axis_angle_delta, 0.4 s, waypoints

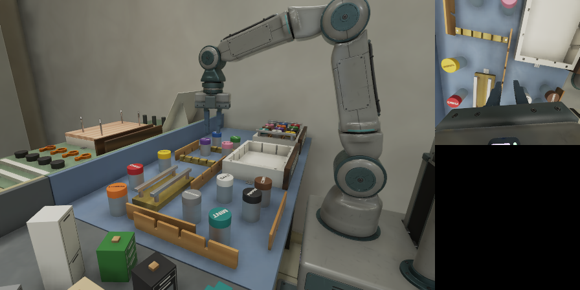R 496 -1 185, -1 0 -100, -97 -24 1, 26. Base. Camera 181 673 363, 38 -87 -30, -91 -41 2

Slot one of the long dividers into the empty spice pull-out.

position: 0.9 0.9 -12.1; rotation: -0.01 -0.03 -1.00 14.6
base: 0.0 0.0 0.0
